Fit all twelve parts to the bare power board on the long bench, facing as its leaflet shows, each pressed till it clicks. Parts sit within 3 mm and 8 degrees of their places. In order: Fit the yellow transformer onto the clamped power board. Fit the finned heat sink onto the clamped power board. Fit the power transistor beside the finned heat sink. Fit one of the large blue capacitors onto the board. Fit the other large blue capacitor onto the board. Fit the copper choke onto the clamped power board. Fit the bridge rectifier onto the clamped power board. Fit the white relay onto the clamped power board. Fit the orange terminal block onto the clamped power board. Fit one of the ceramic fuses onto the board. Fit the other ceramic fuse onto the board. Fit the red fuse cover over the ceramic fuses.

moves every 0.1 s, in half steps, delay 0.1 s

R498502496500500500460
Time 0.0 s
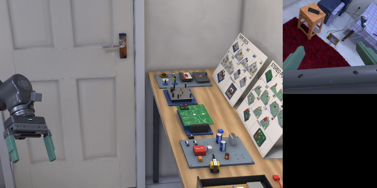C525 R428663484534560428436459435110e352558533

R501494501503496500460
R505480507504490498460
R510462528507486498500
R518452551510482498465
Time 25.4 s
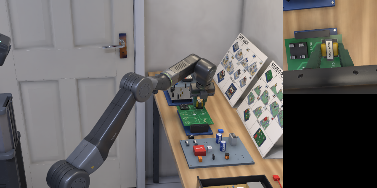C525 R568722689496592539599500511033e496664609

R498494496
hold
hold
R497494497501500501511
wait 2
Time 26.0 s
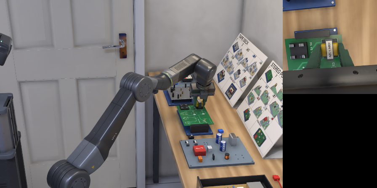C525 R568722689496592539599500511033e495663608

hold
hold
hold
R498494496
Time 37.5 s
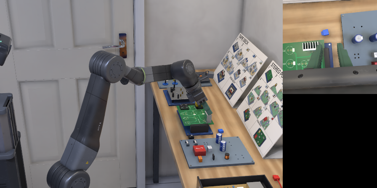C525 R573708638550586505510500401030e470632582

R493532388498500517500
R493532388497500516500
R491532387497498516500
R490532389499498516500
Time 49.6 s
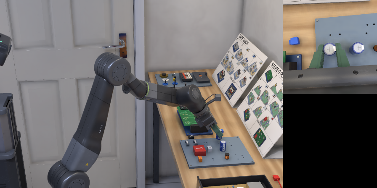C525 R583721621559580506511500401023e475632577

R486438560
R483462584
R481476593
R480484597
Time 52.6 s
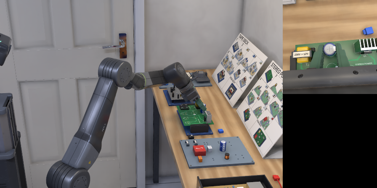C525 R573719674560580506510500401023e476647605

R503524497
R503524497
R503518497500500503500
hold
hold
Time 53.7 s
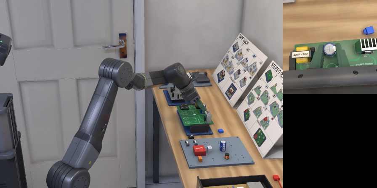C525 R573720674559580506510500401023e476647605

R497500497
R497502497501500499512
hold
hold
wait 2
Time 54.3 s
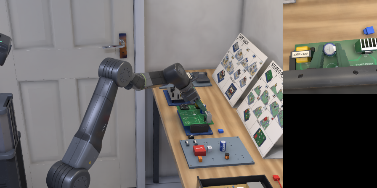C525 R573720674560580506510500401032e476647605

hold
R500498497
R500484497
R498466496500500500504
R498442490
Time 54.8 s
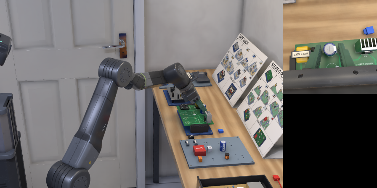C525 R573718674560580506510500401035e475646604

R502430477
R507450444
R514482413499500501500
R517504397
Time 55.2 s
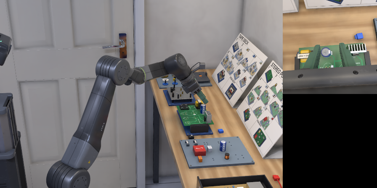C525 R574707666560580506510500401039e474640596

R517514397
R517516397
R517516397
R516516396
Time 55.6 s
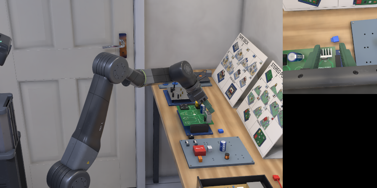C525 R578709644559580506511500401039e473634585

R515518397501500501500
R516518399
R517518397499500501500
R516520401
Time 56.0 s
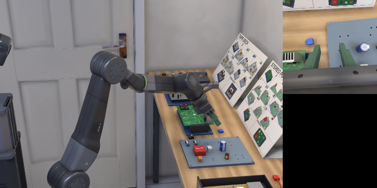C525 R581713623559581507511501401039e472631575

R515522411
R509526436500500500500
R504526463
R501516484
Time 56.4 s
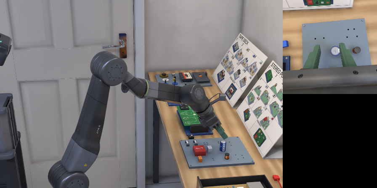C525 R584718607558581507511500401039e473630571

R500508494
hold
hold
R499514499
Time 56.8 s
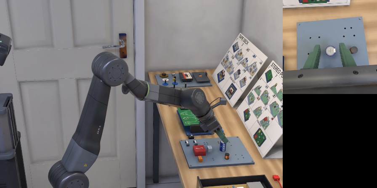C525 R584720606558581506511500401039e474630571

R499532499
R500540497
R498536496
R497522497
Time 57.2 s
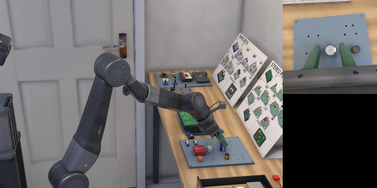C525 R584726606558581506511500401039e477632572

hold
hold
R500500497500500500461
hold
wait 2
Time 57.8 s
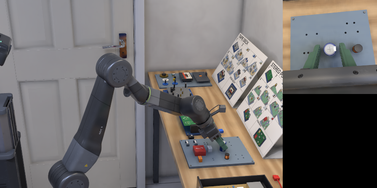C525 R584728606558581506511500401039e477632572

hold
hold
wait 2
R499484499
R499464499
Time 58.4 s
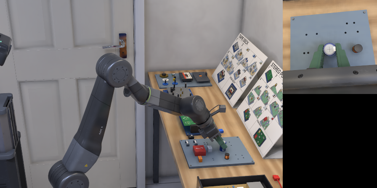C525 R584728606558581506511500401023e477632572

R499436499
R495420506
R485430538
R473454572
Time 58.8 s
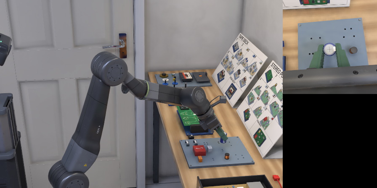C525 R584714607558581506511500401023e471629570

R468474592
R465482595
R465488595
R465490595
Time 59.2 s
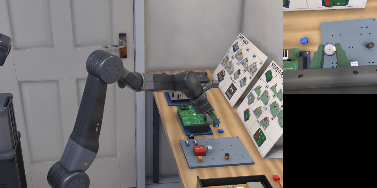C525 R578708625558581506511500401023e469630575

R467490597
R467488597
R465490595
R465490595
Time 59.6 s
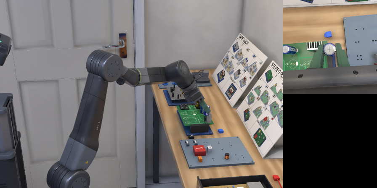C525 R570706649558581506511500401023e468633587

R465494595
R466504591
R474532571
R484556545
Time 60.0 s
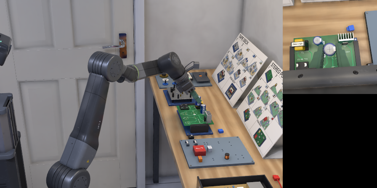C525 R564705667558581506511499401023e468637595

R492558517
R497544503
R498524496
R498508496
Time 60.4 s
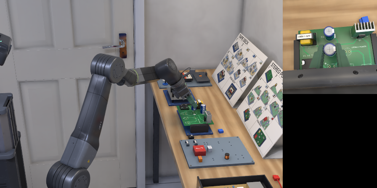C525 R562716673558581506511500401023e470641601

hold
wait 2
R500502497
R500506497
R499508499
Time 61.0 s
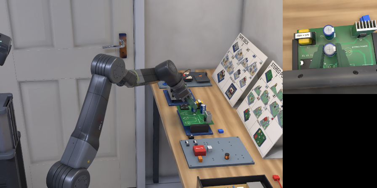C525 R562717673558581506511500401023e470641601

R499510499
R499512499
R498516496501502501500
R498514496
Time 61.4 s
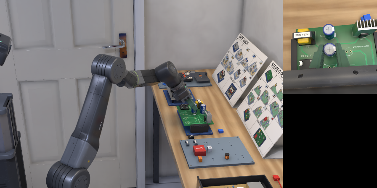C525 R562719673559581506511500401023e470642602

hold
R499512499499500501500
hold
hold
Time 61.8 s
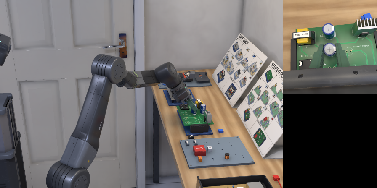C525 R562719673559581506510500401023e470642602

R501518499500500503500
R503524497499500504500
R503524497
hold
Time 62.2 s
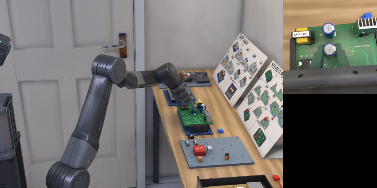C525 R562720673558581506510500401023e470642602

hold
R500508497
R498500496500500500500
R497498497
hold
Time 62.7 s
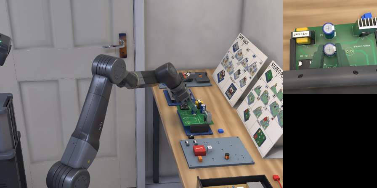C525 R562720673558581506511500401023e470642602

hold
R498500496
R498502496500500500512
hold
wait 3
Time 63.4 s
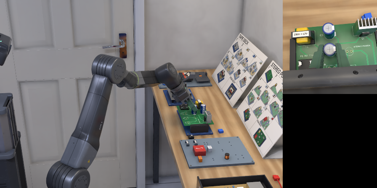C525 R562720673558581506511500401035e470642602

hold
R499498499
R499482499
R497460497500500500497
R500432492
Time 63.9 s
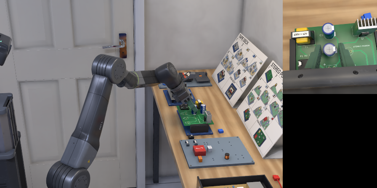C525 R562719673558581506511500401035e470642602

R503420479
R514446443
R525484410
R531510394
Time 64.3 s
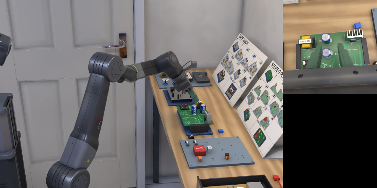C525 R563705668558581506511500401032e468638596

R529520394
R529524394
R529524394
R530524395
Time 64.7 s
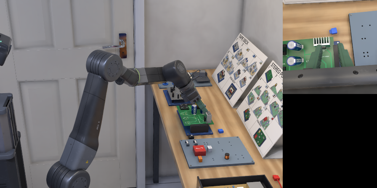C525 R570708645558581506511500401032e468632584

R530524395
R529524394500500503500
R529524394
R529524394500500500500
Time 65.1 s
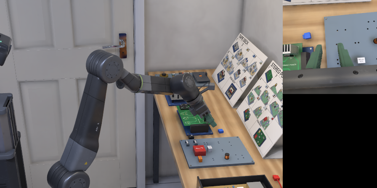C525 R576714623558582506511500401032e469630575

R529524394
R529526397
R526528405
R518532433
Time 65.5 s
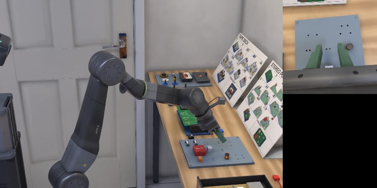C525 R584720598557582507511500401032e473629567

R509530460
R503518481
R501506493
hold
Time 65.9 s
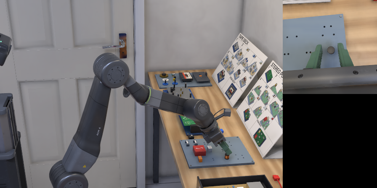C525 R586724591557582507511500401032e475630566

hold
R498512496
R498524496499500501500
R500530497
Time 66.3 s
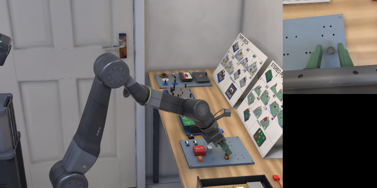C525 R586726591557582506511500401032e477630566

R499528499
R497516497
hold
R500500497
